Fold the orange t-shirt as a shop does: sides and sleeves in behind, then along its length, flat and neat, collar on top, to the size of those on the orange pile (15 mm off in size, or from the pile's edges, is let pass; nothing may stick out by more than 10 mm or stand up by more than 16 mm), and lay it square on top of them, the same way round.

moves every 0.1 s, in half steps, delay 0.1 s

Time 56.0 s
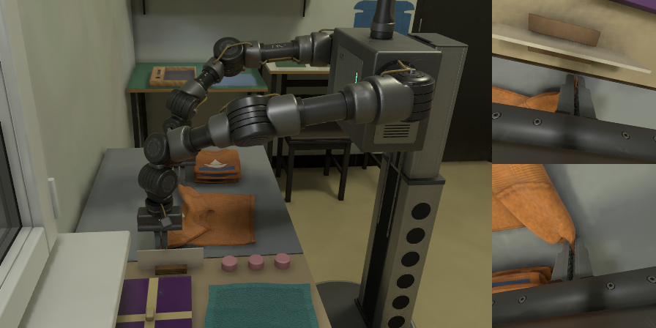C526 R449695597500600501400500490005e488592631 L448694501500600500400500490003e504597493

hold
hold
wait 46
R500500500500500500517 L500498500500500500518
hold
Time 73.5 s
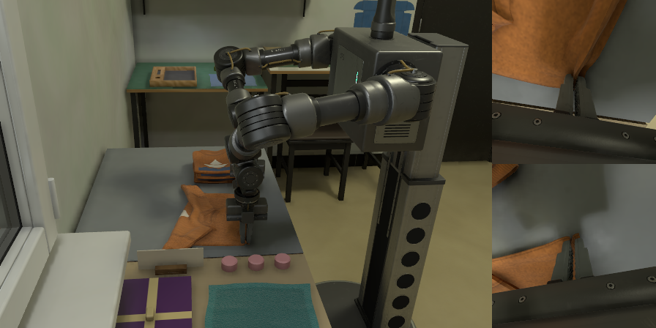C526 R505698584500600500600500494005e489600635 L504698521500600500600500507004e509590473

R498506502
R500506500500502498495
L498504500
R498506502500500500500
R498506502
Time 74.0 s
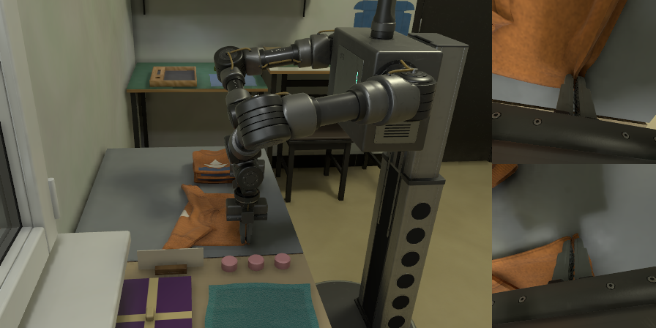C526 R505698584500600500600500493003e489600635 L504698521500600500600500507004e509590473

L498506498
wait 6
L498504498
hold
L498506500
hold
hold
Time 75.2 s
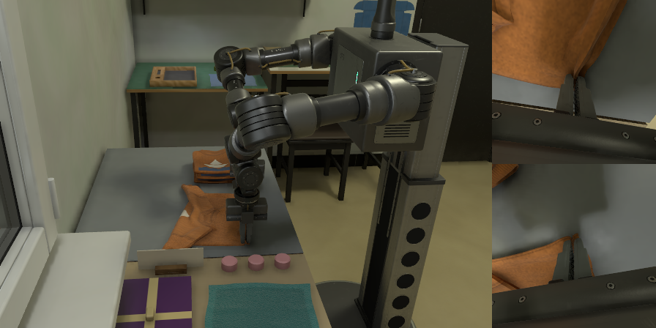C526 R505698584500600500600500494003e489600635 L504698521500600500600500508004e509590473

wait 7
L498504498
hold
hold
L500506500
hold
hold
hold
hold
hold
hold
L498504500
hold
hold
L500506500
R500504502
hold
R498506502
hold
L498504498
hold
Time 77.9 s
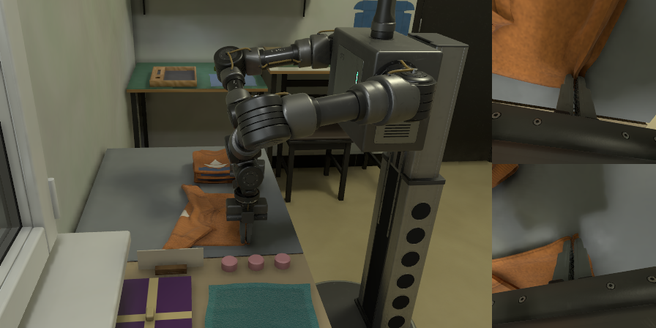C526 R505698584500600500600500494003e489600635 L504698521500600500600500508004e509590473

L498506500
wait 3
R498494502 L498494500
R496480501 L496480501498498500500
R492462501 L491460503
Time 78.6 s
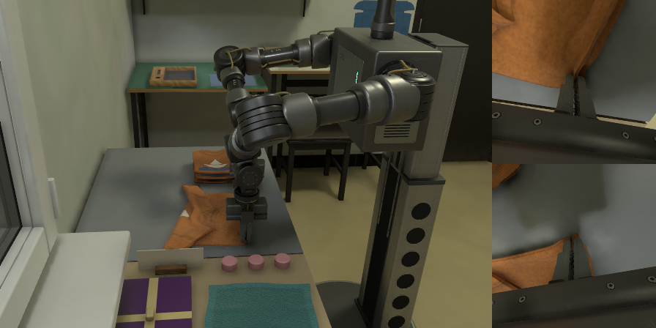C526 R505696584500600500600500494003e489599636 L503696521500600500600500508004e509588473

R489446502500498500500 L491446505500498500500
R481436503500496500500 L483436503
R475434504500494500500 L477434502500498500500
R467434505502494500500 L471432504500496500500
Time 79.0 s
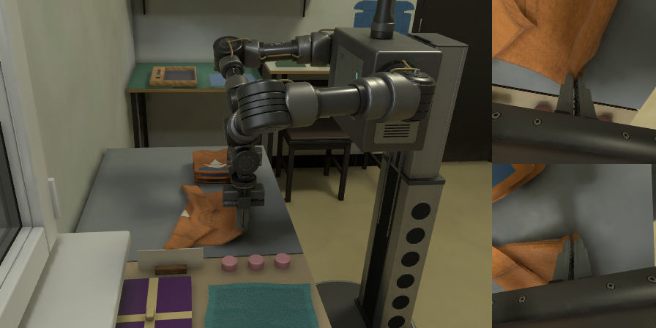C526 R501683585500600500600500496003e488589638 L500683521500600500600500509004e509579472

R463436506500492500500 L471436505500496500500
R459436506500490500500e502434512 L471436505500496500500
R457438505500490500500e505420505 L475438506500496500500
R459438504502490500500e508424499 L483440505498496500500
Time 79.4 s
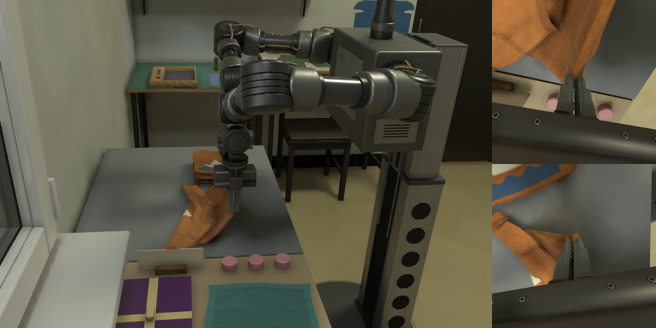C526 R493670586500600500600500503003e488575640 L494670523500600500599500512004e510569473

R459438502500488500500 L489438506500494500500e507452509
R458438499500486500500 L495438507500492500500e509452506
R458438499500486502500 L496438510500490500500e512452504
R458440499499484504500 L499440508500486500500
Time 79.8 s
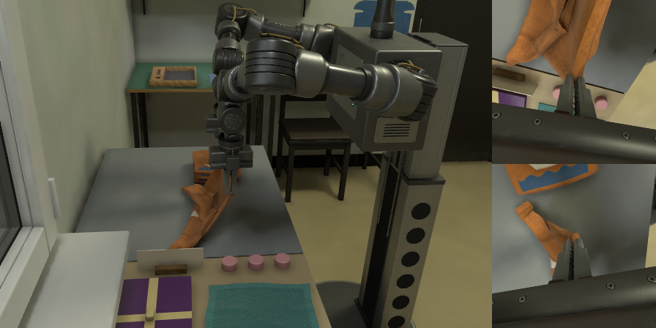C526 R484657586500600500599500512003e490564641 L492657524500600500598500518004e512559474

R454438497499480504500 L499438508500484500500
R454440497501478504500 L499440506500482500500
R456442497501478506500 L499440508500480500500
R454442497501478506500 L499442508500478500500
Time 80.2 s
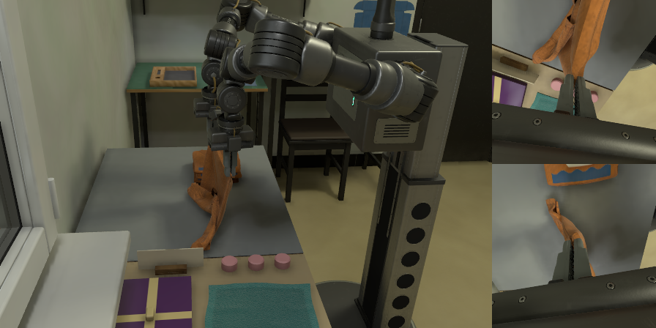C526 R475646586497600500597503525003e492557641 L492646525500600500596500529004e514553474

R454440497501476506500e520444487 L500440510500476500500
R454438495501474506500e524438479 L500440512500474500500
R457438493501472506500e524446477 L502440512500474500500
R457440489503472507500 L508440515500474500500e521448520
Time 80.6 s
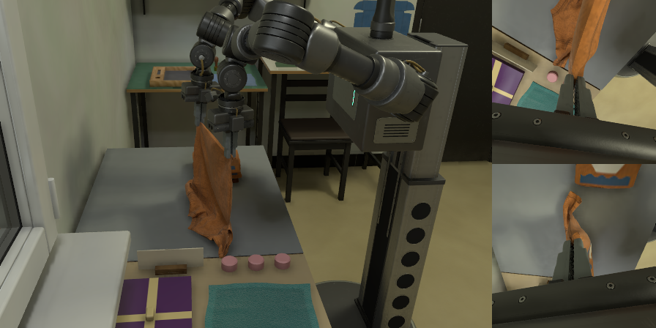C526 R465632584493600500590507544003e497544637 L492632528499600500588500547004e518543475

R456440483505470507500 L513440518500472500500e527440522
R459442479507468507500 L517442521500472500500
R461446476507468507500 L521444522500470498500
R464448472507468507500 L521448522500470498500
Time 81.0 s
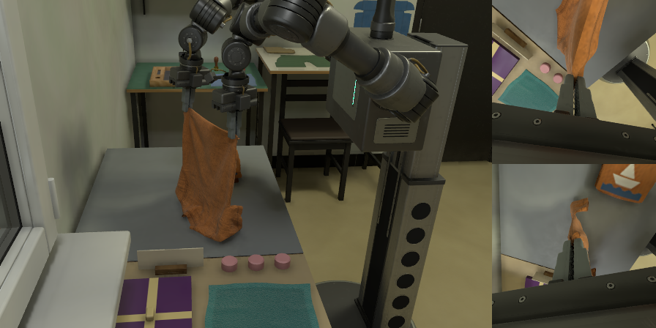C526 R457621581489599501579508561003e500538631 L495621532499600500578501562004e522535478

R466452472507468507500 L519452521500470500500e522460518
R470456475507468507500 L521456524500470500500e527454521
R474458474507468507500 L521458524500470500500e525462520
R476460472509468507500 L518462525500470500500
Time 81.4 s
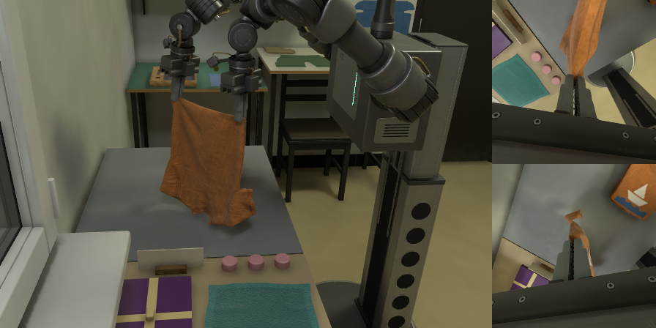C526 R449610575483598503560508579003e506533617 L500610537500600500560500580004e528525482

R478464470509468506500 L514464527500468500500
R479468466509468506500 L514466527500468500500
R481470467509468506500 L514470529500468500500
R485474469509472506500 L513474530500470500500
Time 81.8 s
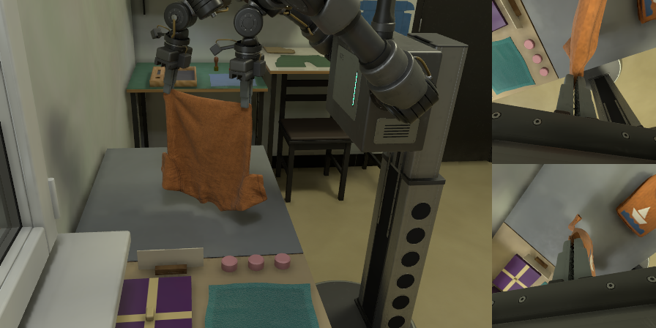C526 R445603568478597505540504591003e510532605 L502603542500600500541501591004e530521486

R490478472508474503500 L512478528500474498500
R494486475506480503500 L509484522500480500500e507486517
R495490481504486503500 L506490515500484500500e510484514
R497496491502492500500
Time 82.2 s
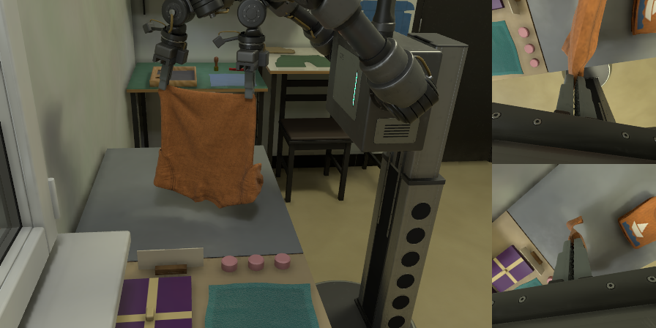C526 R443599563475597506526500597003e514533598 L504599547500600499525501597004e531518490

R498498498
R500500500
hold
hold
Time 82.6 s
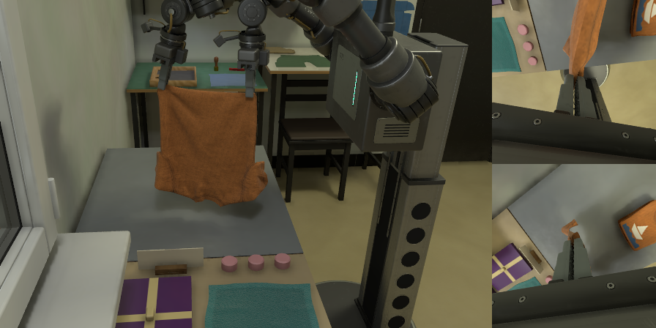C526 R443599562475597506525500597003e514534597 L504599547500600500524500597004e531518491

hold
hold
hold
hold
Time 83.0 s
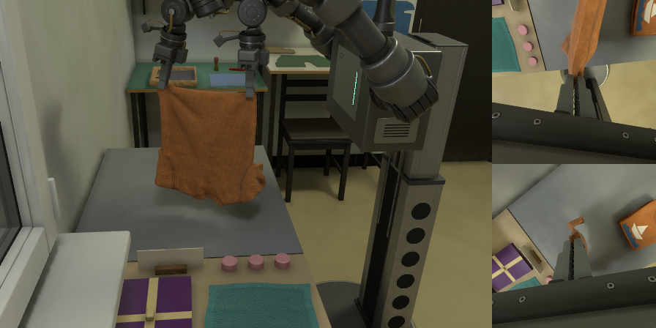C526 R443599562475597506525500597003e514534597 L504599547500600500525500597004e531518491

hold
hold
hold
hold
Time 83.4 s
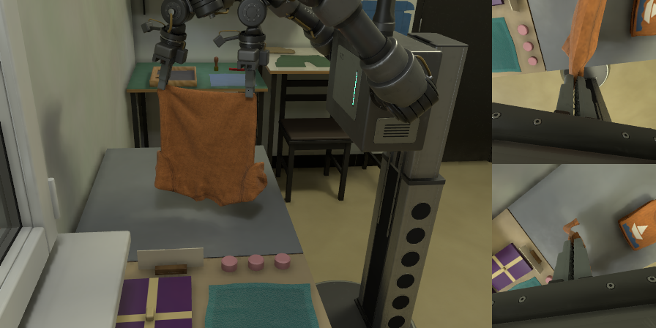C526 R443599562475597506525500597003e514534597 L504599547500600500525500597004e531518490

hold
hold
hold
hold
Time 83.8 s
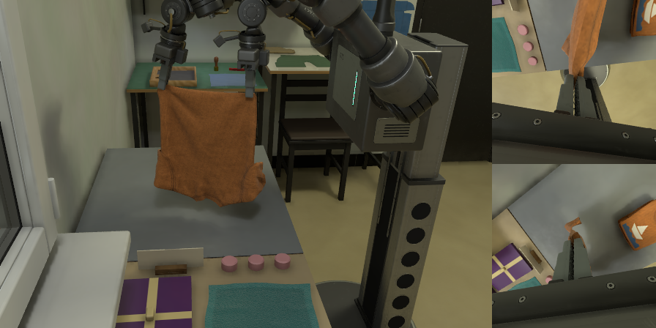C526 R443599562475597506525500597003e514534597 L504599547500600500525500597004e531518490

hold
hold
hold
hold
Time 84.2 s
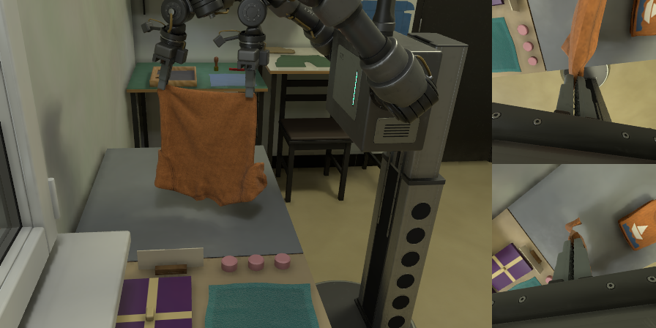C526 R443599562475597506525500597003e514534597 L504599547500600500525500597004e531518490

hold
hold
hold
hold
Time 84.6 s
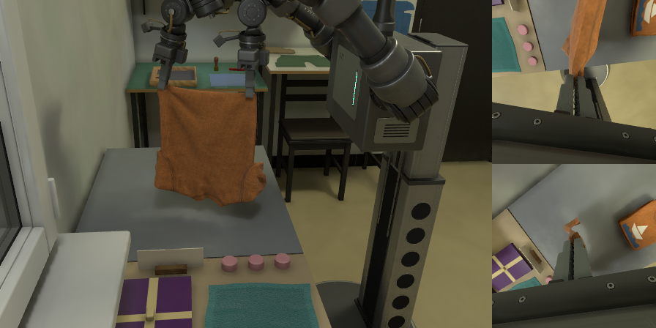C526 R443599562475597506525500597003e514534597 L504599547500600500525500597004e531518490

hold
hold
hold
hold
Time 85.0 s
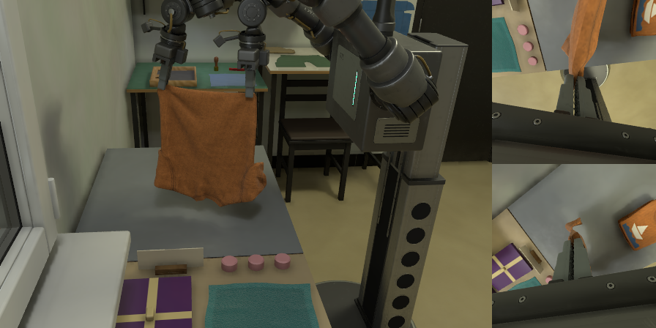C526 R443599562475597506525500597003e514534597 L504599547500600500525500597004e531518490

hold
hold
hold
hold
B500500505
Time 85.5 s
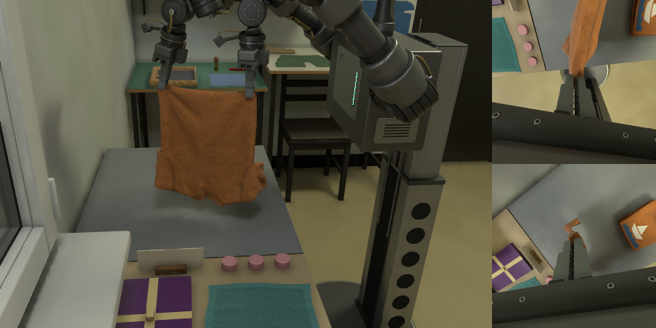C526 R443599562475597506525500597003e514534597 L504599547500600500525500597004e531518490

B500500518
R500500498 B500500535
B500500551
R503500492502498500500 L503500492 B500500563
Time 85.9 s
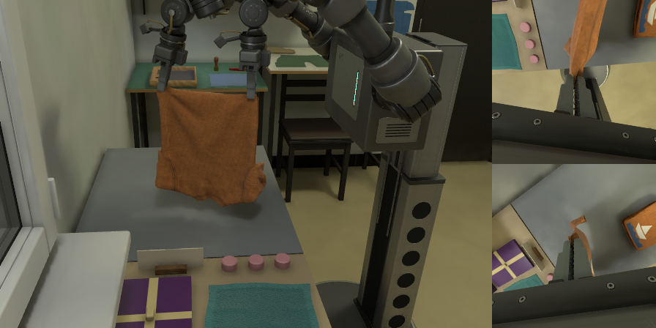C526 R444599552475597504519501598003e512534589 L506599541500600499518501598004e539518484

R503498492 L503500492500498500500 B500500569
B500500570
B500500567
L499498504 B500500559
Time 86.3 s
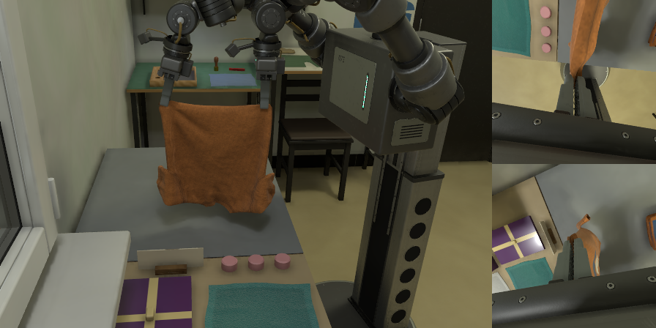C526 R453599519475597500498500600003e512534569 L516599521500600500498500600004e558518472

B500500546
B500500530
R497500504 L499500504 B500500513
R497500508 L497500506
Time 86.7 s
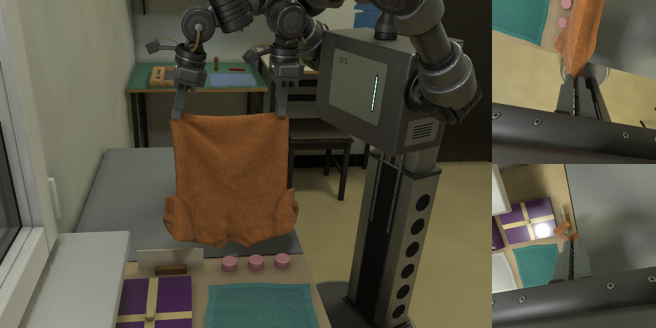C526 R461599501475597497486499599003e513534560 L523599510500600500486500599004e569518468

hold
hold
hold
hold
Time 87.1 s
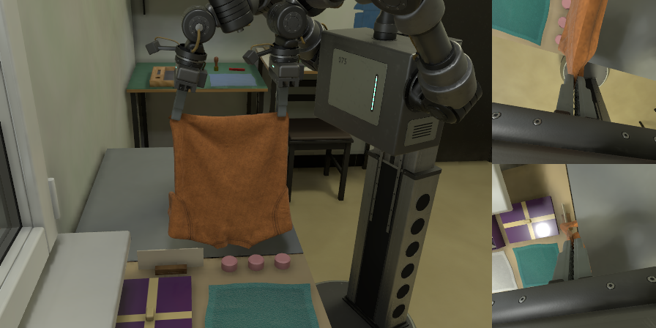C526 R460599503475597497486500599003e512534561 L522599511501600499486501599004e568518468

hold
hold
hold
hold
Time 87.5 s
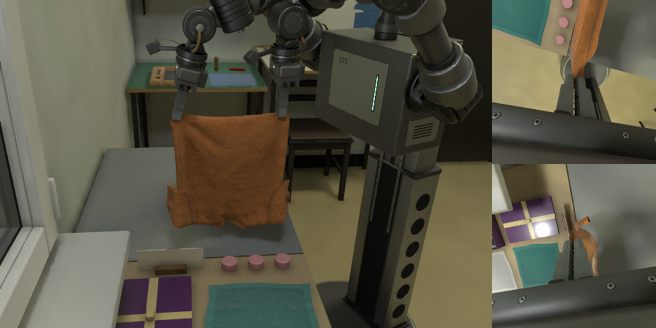C526 R460599502475597497486500599003e512534561 L522599511500600499486501599004e568518468

hold
hold
hold
hold
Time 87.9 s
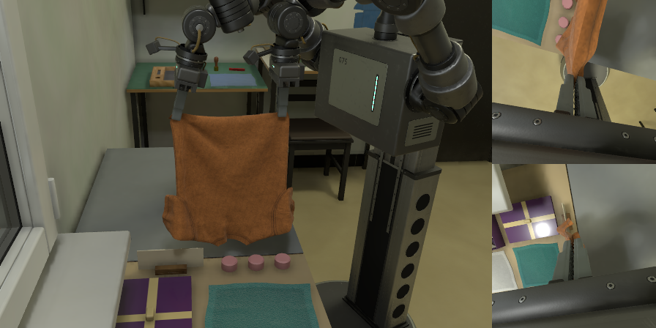C526 R460599502475597497486500599003e512534561 L522599511500600499486501599004e568518468

hold
R500508500498500500500 L500508498
R498518500496502497500 L499518496500502500500
R496532501494502497500e468516513 L497532493500504500500
